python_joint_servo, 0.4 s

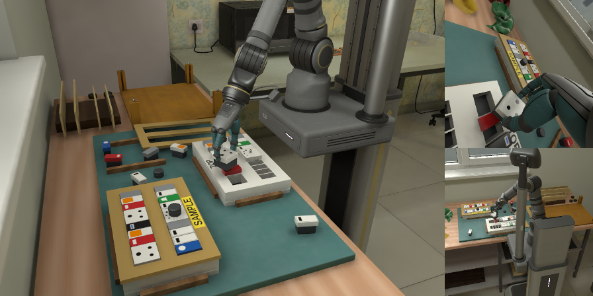R joints -17 12 16 126 -35 7 34, 415 237 913, 0 0 -100, 86 51 0, 24, tips 13 14 104, 12 64 105, 5 37 54. Torso joints 536. Base. Camera 681 949 1321, -30 -83 -46, -94 34 0
arm.servo_j([-0.304, 0.207, 0.276, 2.197, -0.607, 0.121, 0.600])
arm.gripper.move(0.024)
arm.move_thumb(0.013, 0.014, 0.104)
arm.move_index(0.012, 0.064, 0.105)
arm.move_middle(0.005, 0.037, 0.054)
torso.move(0.536)
base.move(0.000, 0.000, 0.000)

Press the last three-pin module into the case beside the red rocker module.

arm.servo_j([-0.862, 0.235, -0.109, 2.162, -1.070, 0.362, 1.527])
arm.gripper.move(0.009)
arm.move_thumb(0.013, 0.030, 0.101)
arm.move_index(0.015, 0.048, 0.102)
arm.move_middle(0.005, 0.038, 0.053)
